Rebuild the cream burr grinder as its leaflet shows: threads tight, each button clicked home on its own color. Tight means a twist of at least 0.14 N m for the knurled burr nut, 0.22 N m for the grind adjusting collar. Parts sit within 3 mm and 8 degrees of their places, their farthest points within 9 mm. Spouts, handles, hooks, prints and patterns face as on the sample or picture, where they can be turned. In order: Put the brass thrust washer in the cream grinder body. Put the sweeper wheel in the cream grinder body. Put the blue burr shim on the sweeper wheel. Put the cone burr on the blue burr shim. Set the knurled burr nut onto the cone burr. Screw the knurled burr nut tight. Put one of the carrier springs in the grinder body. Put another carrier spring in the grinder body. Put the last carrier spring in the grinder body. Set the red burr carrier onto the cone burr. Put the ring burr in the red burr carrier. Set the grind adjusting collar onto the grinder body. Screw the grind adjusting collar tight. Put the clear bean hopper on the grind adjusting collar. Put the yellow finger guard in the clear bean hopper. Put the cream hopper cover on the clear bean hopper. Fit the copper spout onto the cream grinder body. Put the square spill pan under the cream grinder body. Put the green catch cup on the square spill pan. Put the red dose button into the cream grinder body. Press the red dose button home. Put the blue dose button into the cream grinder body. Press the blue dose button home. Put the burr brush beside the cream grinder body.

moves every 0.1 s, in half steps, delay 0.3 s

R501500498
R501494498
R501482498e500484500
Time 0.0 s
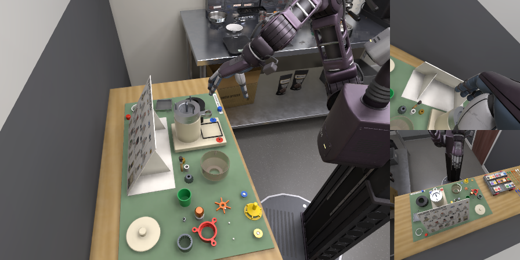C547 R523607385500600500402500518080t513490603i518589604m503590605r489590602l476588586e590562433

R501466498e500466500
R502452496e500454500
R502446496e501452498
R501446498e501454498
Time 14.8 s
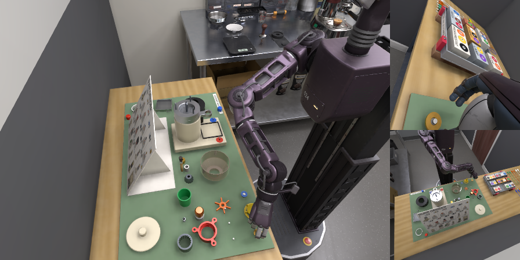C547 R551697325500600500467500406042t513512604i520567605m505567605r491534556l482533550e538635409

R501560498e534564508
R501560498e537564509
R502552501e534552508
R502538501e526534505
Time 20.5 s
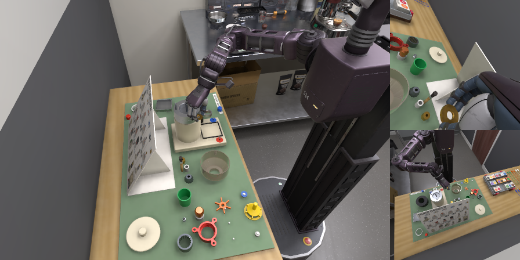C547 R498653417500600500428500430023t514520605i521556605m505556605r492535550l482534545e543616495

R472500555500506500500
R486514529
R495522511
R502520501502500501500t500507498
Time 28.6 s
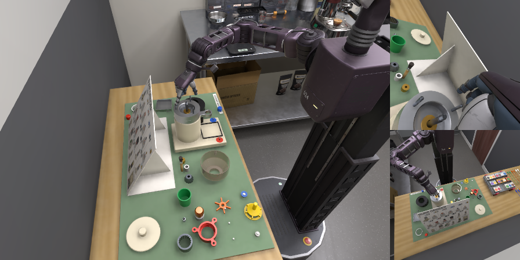C547 R488653437500600500424500435061t512489603i513589604m505536562r492534556l482532549e550615502

R526470413496512498500t500513500i500487500
R532484400494514498500t500513500i500488500e456500451
R538500396493516497500t500506500i500494500r500500499e456506444
R540518395493518497500t500504500i500496500r499500500e456502440
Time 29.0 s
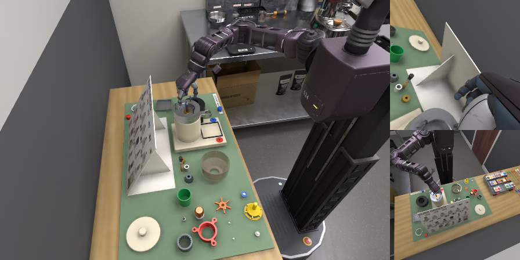C547 R491648425501600498421499439035t512506604i513572605m505536562r492534556l482532549e544615497

R544534397493518497500t500503500i500497500r499500500e457492438
R544544401493520497500r500500501e459492437
R544552406491520496500i500496500r501500500e462496427
R543560410491520496500t500499500i499500500e465498424
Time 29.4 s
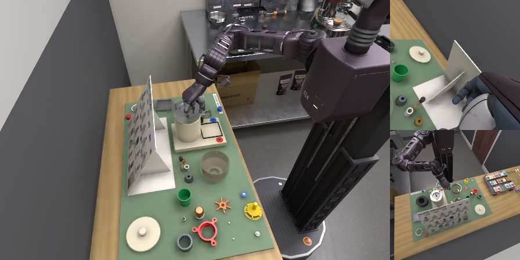C547 R499651404502600493414498449024t512514604i513564605m505536562r491534555l482532549e535615485

R543566414491520496500t500504500i500496500m500500499r500500499e468498417
R543568414491522496500t500501500i500501500m500500501r499500500e471500409
R542568416491522496500m500500501l500500501e476502403
R542570418493520497500t500499500e484514400
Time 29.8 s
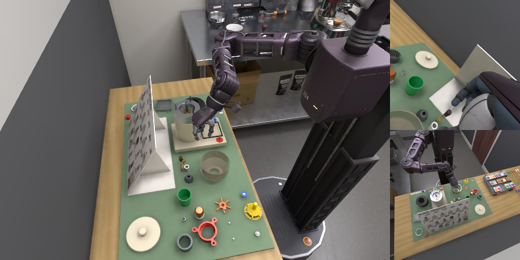C547 R507662386504599487408498461021t513515604i513562605m505536562r492534555l482532550e527614469

R543572420493518497500e492516397
R542574422492516499500e500518393
R539574423492516499500e510534400
R535570434494514498500e519552421
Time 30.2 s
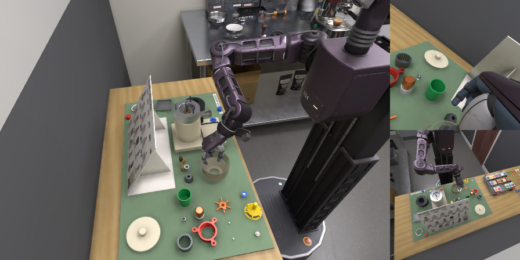C547 R515677370504598481403499475020t513516604i513563605m505536563r491534556l482532550e524616448

R528566449494510498500e522556442
R517554470496506498500
R508540486
R503524497500502500500
